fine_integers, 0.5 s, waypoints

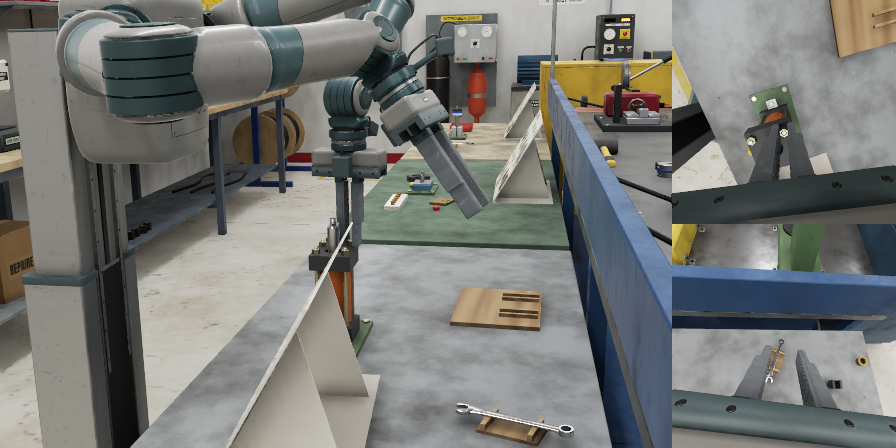R 654 -342 332, 57 -10 -82, -18 -98 0, 38. L 424 -2 190, 0 0 -100, 98 -19 0, 12. Base. Camera 676 -1420 561, -19 95 -23, 98 19 -3
65389,-34237,33248,29319,-2598,9282,3838,42394,-212,19024,24204,20010,6,1190,0,0,0

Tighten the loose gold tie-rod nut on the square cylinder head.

65414,-34171,33246,29317,-2598,9283,3838,42412,-209,19124,23151,21259,-1,2690,39,16,0
